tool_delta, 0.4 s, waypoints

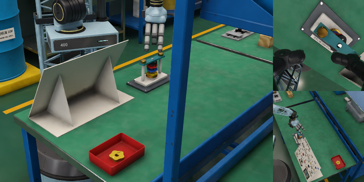R 102 609 1630, 1 100 -3, -12 -3 -99, 46, tips 0 -36 158, 30 117 163, 0 33 160, -30 117 164. Base. Camera 1640, 1 47 88, 100 -2 0

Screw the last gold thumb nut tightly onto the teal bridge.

R434480450501499499502t500500500i500507495m500501500r500508493 B500500500
